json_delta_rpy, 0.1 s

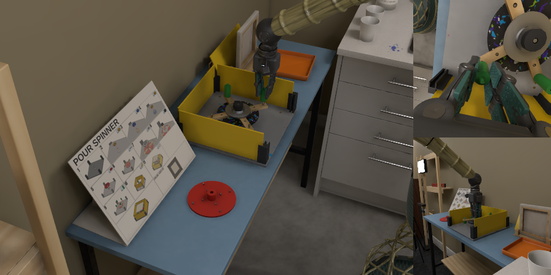R 730 -149 117, 1 0 -100, 100 -4 1, 20. Base. Camera 331 1327 1173, 30 -71 -64, -92 -38 -1

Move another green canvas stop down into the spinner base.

{"arm": {"position": {"x": 6.1, "y": -10.7, "z": -1.8}, "grip": 0.00}}
